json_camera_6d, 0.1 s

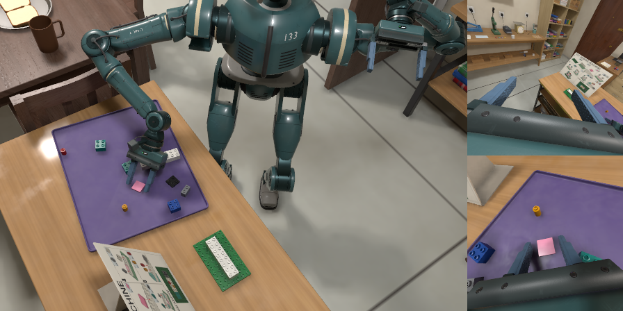R -294 88 1431, -33 92 21, -91 -37 19, 52. L 397 -208 1142, -18 96 -23, -98 -18 3, 110. Base. Camera 1264, 6 -56 -82
{"right": {"position": [-0.294, 0.088, 1.431], "rotation": [-0.257, 0.127, -0.958, -0.907, -0.375, 0.194], "gripper": 0.052}, "left": {"position": [0.397, -0.208, 1.142], "rotation": [0.014, -0.232, -0.973, -0.984, -0.176, 0.028], "gripper": 0.110}, "base": [0.000, 0.000, 0.000]}

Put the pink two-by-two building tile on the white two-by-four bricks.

{"right": {"position": [-0.294, 0.090, 1.432], "rotation": [-0.257, 0.127, -0.958, -0.907, -0.375, 0.194], "gripper": 0.012}, "left": {"position": [0.396, -0.208, 1.142], "rotation": [0.014, -0.232, -0.973, -0.984, -0.176, 0.028], "gripper": 0.110}, "base": [0.000, 0.000, 0.000]}
